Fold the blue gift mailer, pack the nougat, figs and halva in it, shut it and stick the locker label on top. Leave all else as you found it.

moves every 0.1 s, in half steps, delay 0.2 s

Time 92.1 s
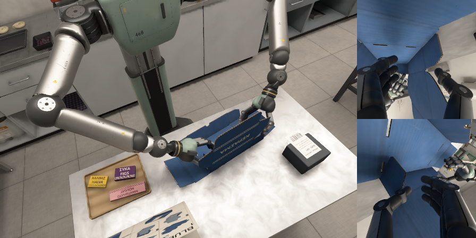C553 R508695354582555515526440576020t500480645i523518647m500518647r477518647e387609349 L556700381456562435574484434079t500549645i523453646m500452647r477453647e583605488

L462522495
L474508505
R494502500m500501500r500501500 L482508512
R488468504502502500500t500490503 L492518510
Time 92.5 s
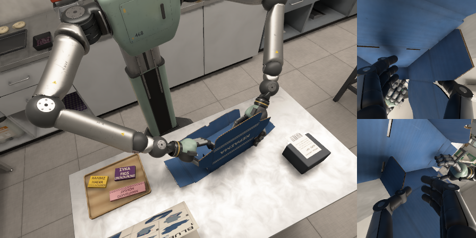C553 R507695354582555515526440576020t500480644i523518647m500518647r477518647e387609349 L547707375456563435574484434079t500549645i523453646m500452647r477453647e581610480

R482442508502504500500t500489502i500503500m500503500r500503500 L496526504
R478456511504502502500t500497500
R474484509506500504500t500503499i500504500m500503500r500503500
R476500507506500504500t500504499i500504500m500504500r500504500 L498518504i500500502
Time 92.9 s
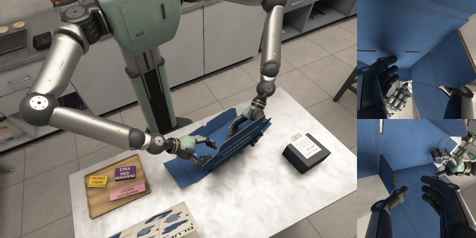C553 R505688354582555514527440575029t500472647i523518647m500519647r477519647e382605349 L545709376456562435574484434080t500550645i523452645m500452647r477453647e581611480

R476502505504500504500t500503499 Lt500498500
R474502507504500504500t500499499i500505500m500505500r500505500
R474500507506500504500t500500499i500502500m500502500r500502500e486490502
R474502507506500504500t500496500i500504500m500504500r500504500e488492502 Lt500498500
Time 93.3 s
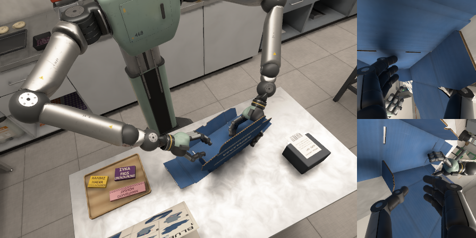C553 R500687356580557516529438573031t500474646i523523647m500523647r477523647e378603350 L545709376455563436574485434081t500550645i523453646m500452647r477453647e581611480

R476502507504500504500t500499500i500501500m500501500r500501500e488492502
R476502507504500504500t500495500i500504500m500504500r500504500 Li500499502
R474502507504500504500t500498500i500501500m500501500r500501500 Lt500498500
R474502507506500504500t500495500i500505500m500505500r500505500
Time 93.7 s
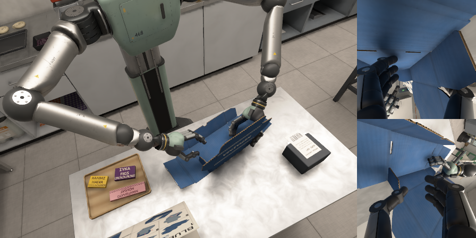C553 R494687358579559518531436571036t500472645i523526647m500526647r477526647e374601351 L545709376455563436574486434080t500550645i523453646m500452647r477453647e581611480

R476500507506498504500t500499500i500501500m500501500r500501500 Li500499502
R476502507504500504500t500496500i500504500m500505500r500505500 Lt500497501
R474502507504500504500t500499500i500501500m500501500r500501500
R474502507504500504500t500495500i500505500m500505500r500505500 Li500499502
